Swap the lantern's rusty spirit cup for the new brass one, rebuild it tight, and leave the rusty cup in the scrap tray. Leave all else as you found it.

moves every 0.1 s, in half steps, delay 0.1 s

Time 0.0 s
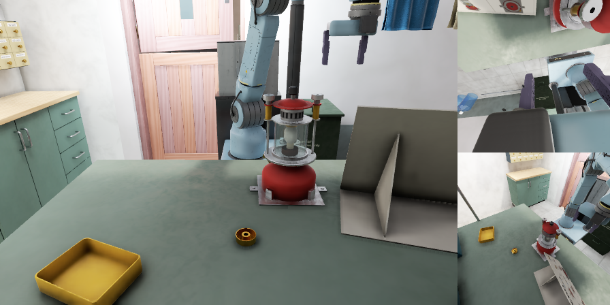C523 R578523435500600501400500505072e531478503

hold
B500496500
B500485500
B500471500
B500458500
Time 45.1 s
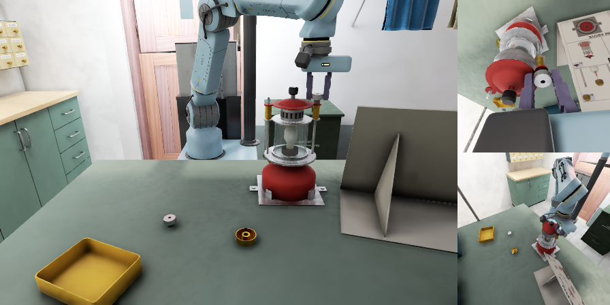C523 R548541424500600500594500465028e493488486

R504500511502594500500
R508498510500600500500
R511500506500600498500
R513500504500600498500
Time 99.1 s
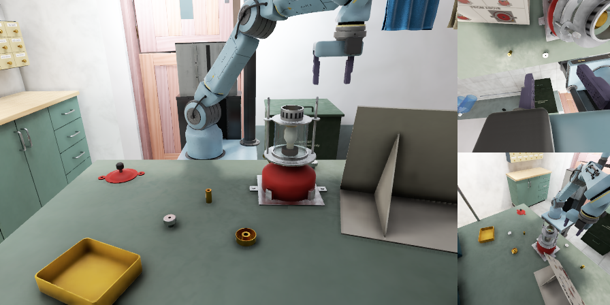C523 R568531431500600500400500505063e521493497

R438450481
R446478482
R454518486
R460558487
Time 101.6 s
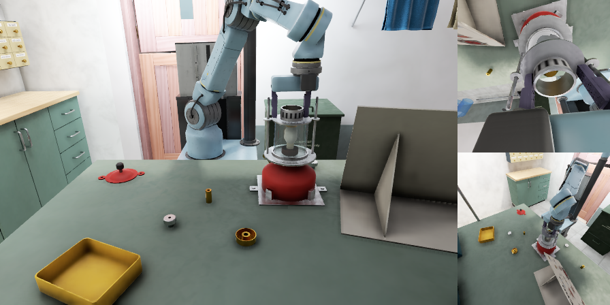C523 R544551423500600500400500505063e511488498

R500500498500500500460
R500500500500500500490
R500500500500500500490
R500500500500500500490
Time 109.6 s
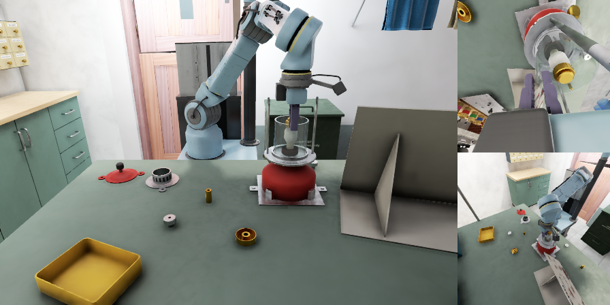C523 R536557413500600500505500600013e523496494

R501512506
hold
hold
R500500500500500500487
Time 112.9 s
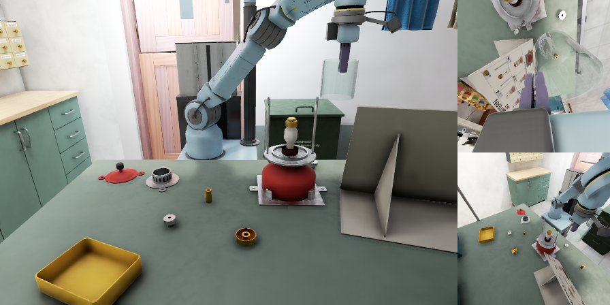C523 R567529426500600500516500599003e530500495

R528616511500506500500
R527620511500508500500
R525616510500508500500
R525618510502506500500
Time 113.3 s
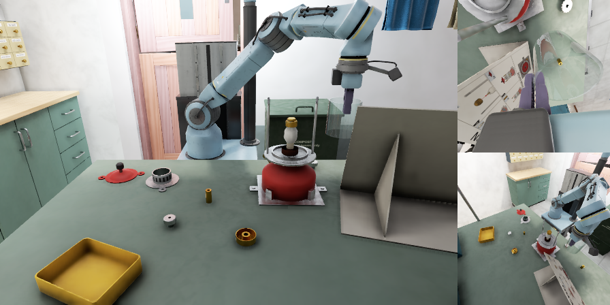C523 R572555428500600500522501598003e538504503

R523610510500506500500
R519602507500506498500
R513580506
R506552501e522526502
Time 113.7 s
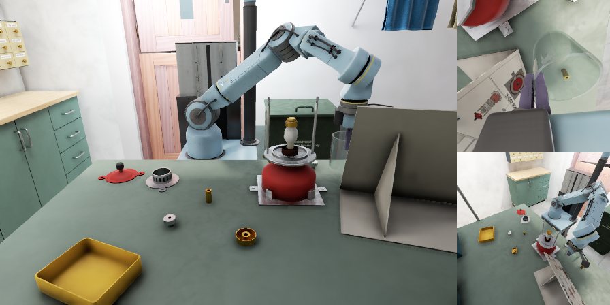C523 R577579430500600500527500596003e547512506

R502532500500500500500e516520501
R500522500
R498512500
hold
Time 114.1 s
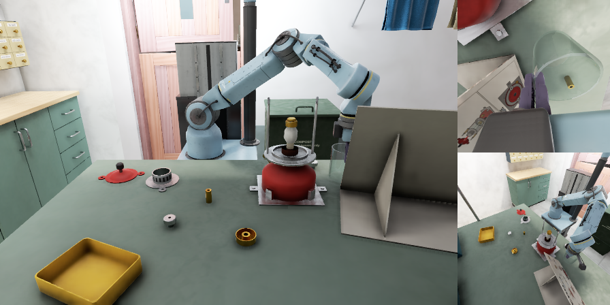C523 R577586430500600500527500596003e551516506

hold
R502504500500500500510
R502504500500500500507
hold
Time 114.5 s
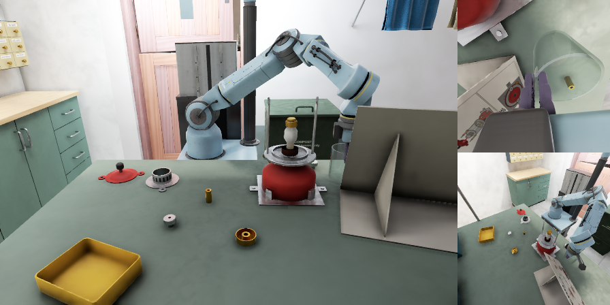C523 R578586430500600500527500596013e551516506

hold
R498496500
R499486496
R497472493
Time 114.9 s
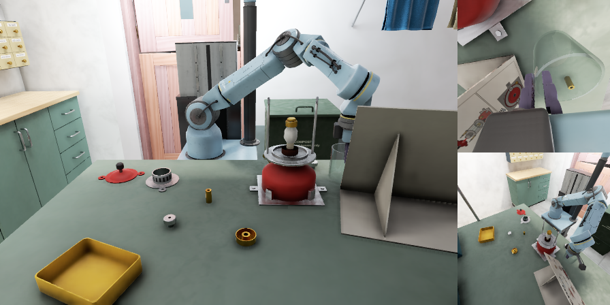C523 R577585430500600500527500596013e551516506

R497448495
R491428503500504500500
R474424512500512500500
R454428518500520500523
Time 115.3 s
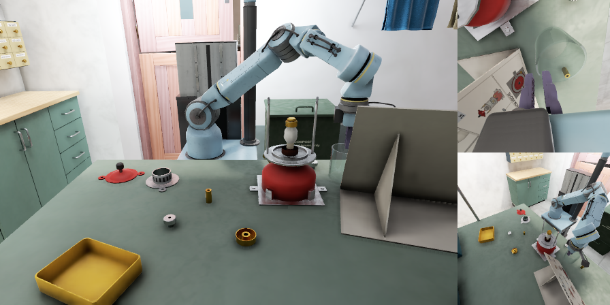C523 R576573430500600500529500596013e547512506

R435422525500530500500
R426422525502534500500
R416426517502540500500
R408432502502544500500
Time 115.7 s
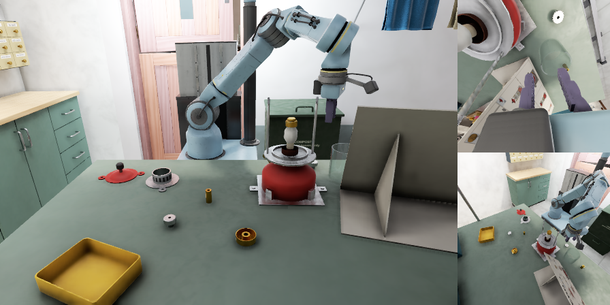C523 R562556435500600500550500587036e539501513

R404446481500546500500
R405464461500546502500
R420486447502540502500
R439500444500532500500
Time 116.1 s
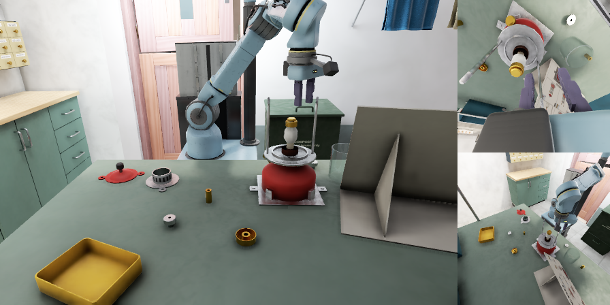C523 R541545430500600500577500564036e531495512

R463508457500520500500
R478506474500512500500
hold
hold
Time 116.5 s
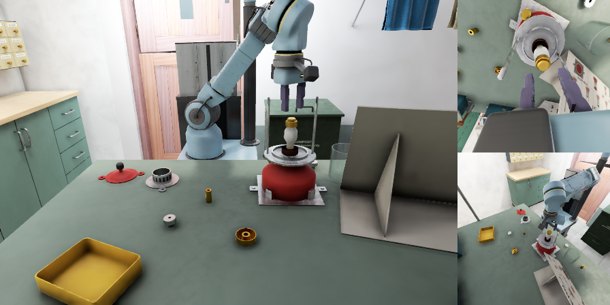C523 R533547421500600500585500553036e530497504

R500500500
hold
R500502500
R502508500
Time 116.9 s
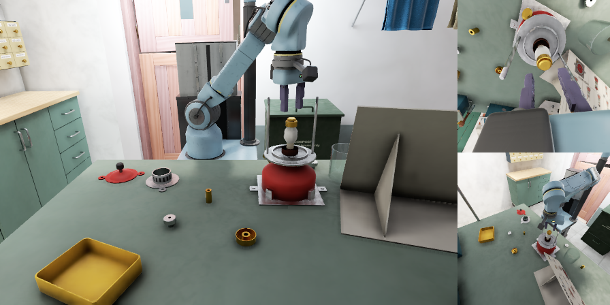C523 R533547421500600500585500553036e530497503

R502516500e514510502
R502528502
R504536503
R504528503
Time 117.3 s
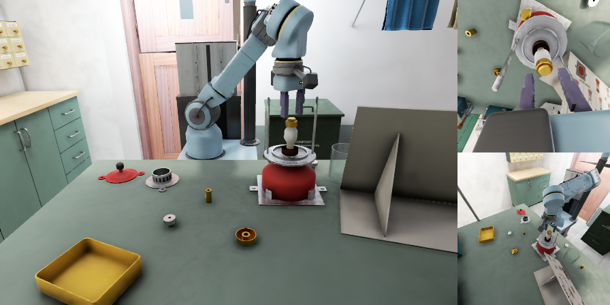C523 R533551422500600500585500553036e533499503

R506518503
hold
hold
R500500500500500500481
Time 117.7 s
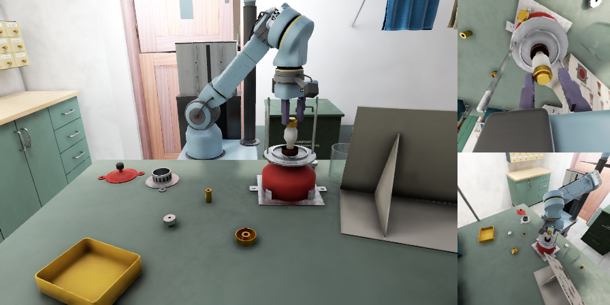C523 R534555422500600500585500553036e535500504

R500500500
hold
hold
hold
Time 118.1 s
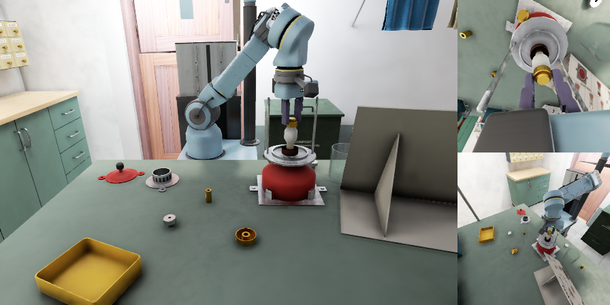C523 R534555422500600500585500553027e535500504

hold
R503500496500468500500
R505500495500434500500
R507498493498406500500
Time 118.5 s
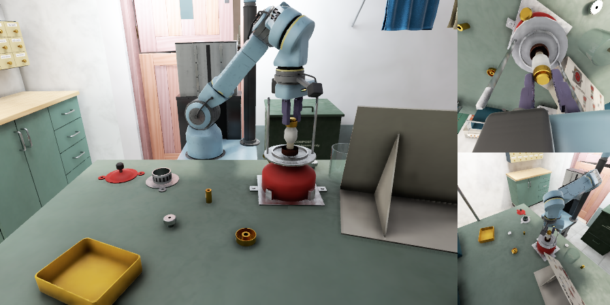C523 R535555422500600500575500566027e534499504

R511498494498392500500
R513498496498384500500
R514498500498384502500
R514498502498386502500
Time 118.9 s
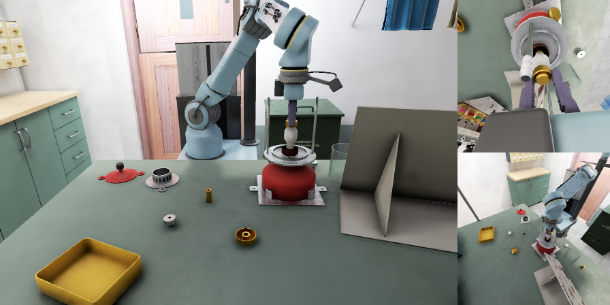C523 R537555421500600500503500600027e524494501

R513498506498384500500
R511498508498384500500e470486497
R510498512500386500500e474488499
R508498514500386500500e470486499
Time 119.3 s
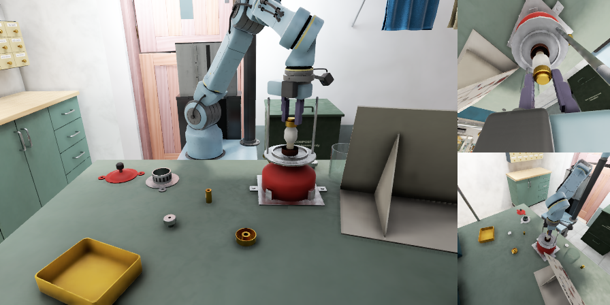C523 R540555422500600500424500565027e516490499

R503498515498386500500e469486501
R501498514498386500500
R499498516500388500500
R496498513500390500500
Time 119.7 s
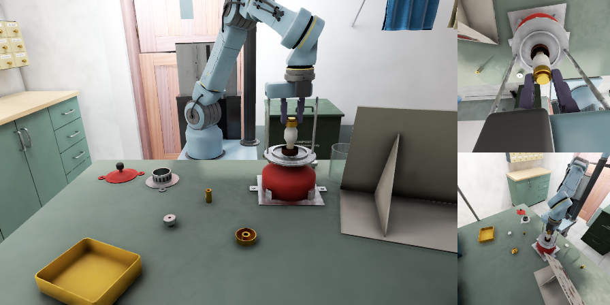C523 R540555424500600500401500484027e510487499

R494498513500392502500
R492498511498394502500
R490498510498394502500
R489496506500396502500
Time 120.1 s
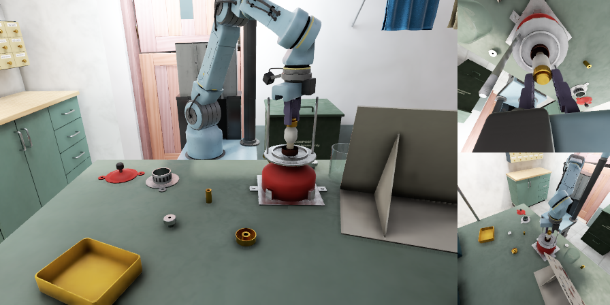C523 R539555427500600500444500417027e503485498

R489496504500396502500
R487496502498400500500
R488496500498398500500e486494500
R488496498498398502500
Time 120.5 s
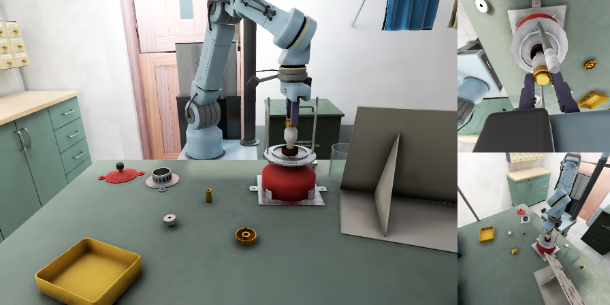C523 R536555427500600501519500402027e498484497

R491496496498400502500
R491496494498400500500
R493496493498406500500
R495496493500416500500
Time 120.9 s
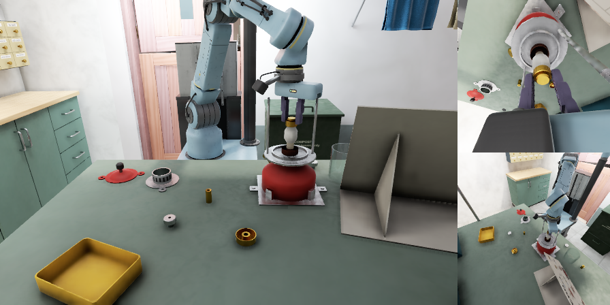C523 R534555426499600500582501443027e495483496

R499496496500442500500
R500496498500474500500
hold
hold
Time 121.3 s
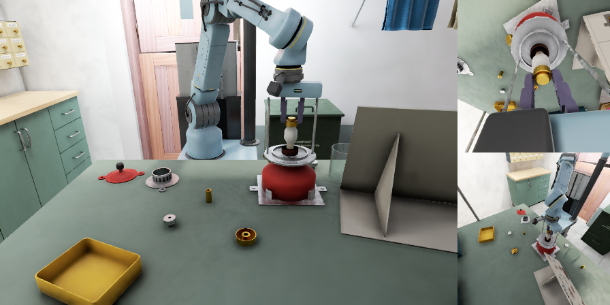C523 R534555425500600500597500474027e493484494

R501496506500532498510
R500496510500566498509
R501498514500586498500
R503498517500598498500
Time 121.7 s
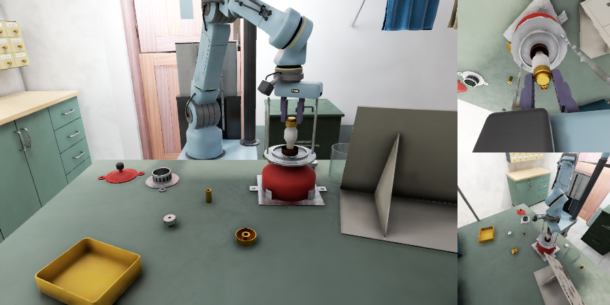C523 R534555426500600500583500445027e494483495

R507498516502602498500e519498518
R510496514502604500500
R513498506500602500500
R514502500500602498500
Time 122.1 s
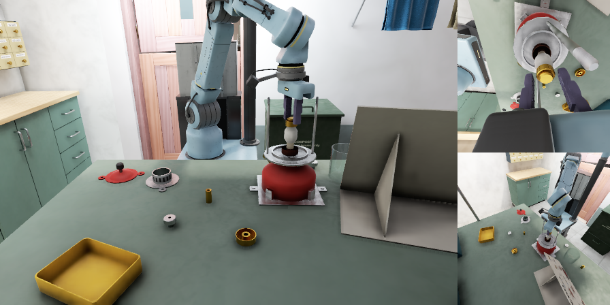C523 R536554428500600500521500402036e498483498

R514502499502600498500
R515502495502604500500
R514502492502604500500
R512500490500604500500e530510501
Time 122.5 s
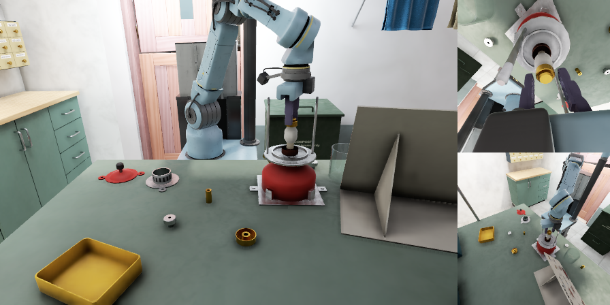C523 R540555428500600500446500416036e502484499

R510500488500604500500e532512502
R508500487502608500500e533512500
R503500484502608498500e529512497
R499502482500612498500e529514497
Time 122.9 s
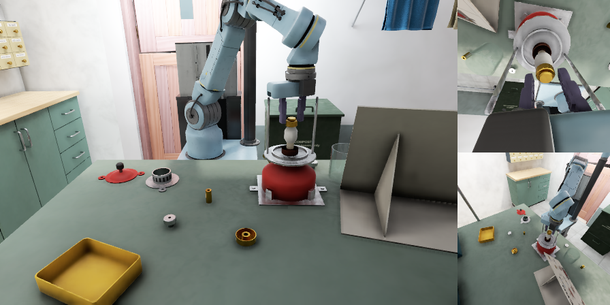C523 R541554425500600500402500482036e508486499

R497502481500614500500e531516497
R495500485502618500500e533516500
R490500486502616500500e530514501
R486500487502614498500e530514501
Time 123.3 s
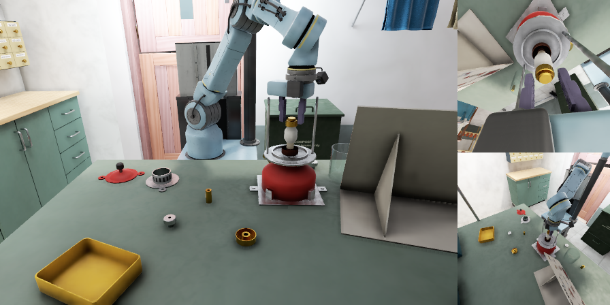C523 R541555421500600500423500563036e515490499

R483500491500618498500
R485502495500616500500
R484502499502614500500
R483502503502618500500
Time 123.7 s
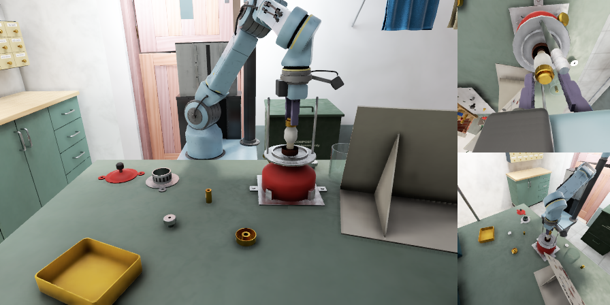C523 R537555420500600500500500600036e522493500

R484500507502618500500e544524516
R488500510500606500500e544526516
R494502511500588500481e538524515
R499500508500538498500
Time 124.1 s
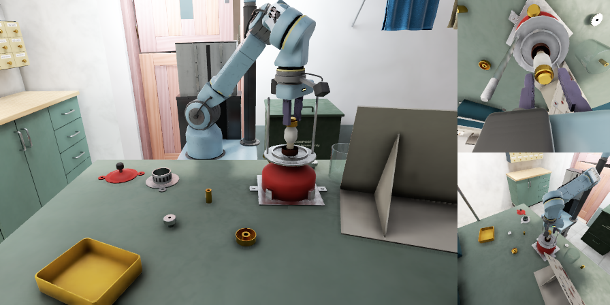C523 R534555421500600500574500567036e531498503

R504500499500472500500
R507500495500424500500
R509498494498396500500
R513498496498386500500
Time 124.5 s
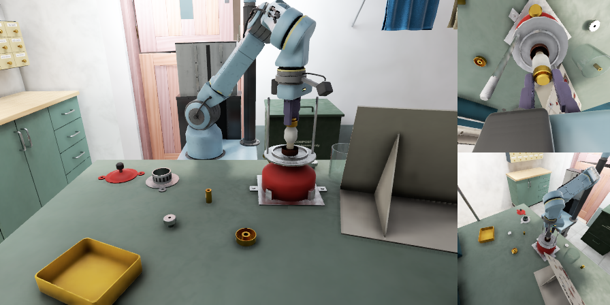C523 R535555421500600500553500585027e529497503

R514498499500382500500
R514498502498382502500
R513498504498382500500
R513498508498382500500e470486495
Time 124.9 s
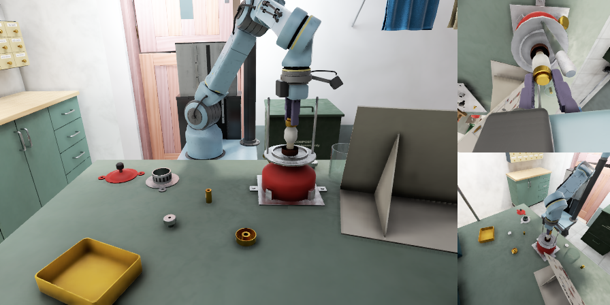C523 R538555421500600500468500595027e520492500

R510498510498384500500
R508498512498384502500
R506498513498386500500
R503498515500386500500
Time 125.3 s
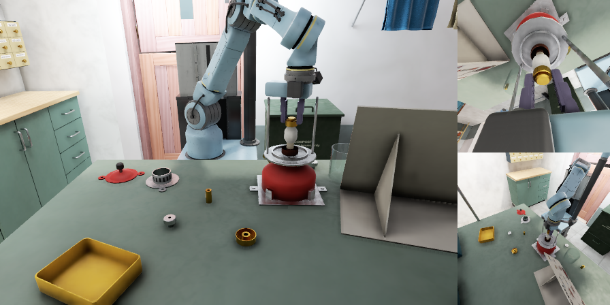C523 R540555423500600500406500535027e513489499

R499498516500388500500
R498498514500390500500
R494498513500392502500
R492498513498394502500e479490504
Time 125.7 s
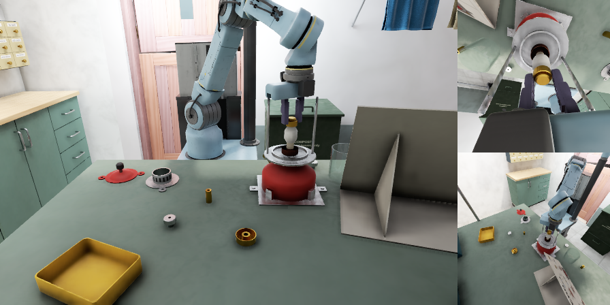C523 R540555425500600500412500452027e506486498

R490498510498396502500e481492505
R488496508500396502500e478492500
R489496506500396502500e478492498
R487496504498398502500e478494498
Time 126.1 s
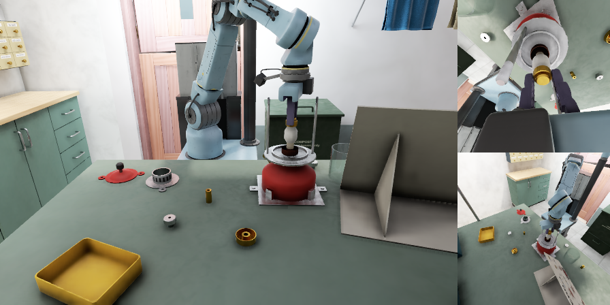C523 R538555427500600500473500404027e502484498

R487496502498400502500e480496496
R488496498498398500500
R491496496498398500500
R491496494498400500500
